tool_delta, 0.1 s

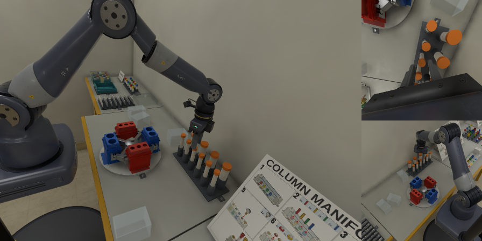R 125 416 557, 0 100 1, 49 0 87, 34. Base. Camera 1363, 7 50 86, 99 -15 0

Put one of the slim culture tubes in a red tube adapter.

R500500513 B500500500
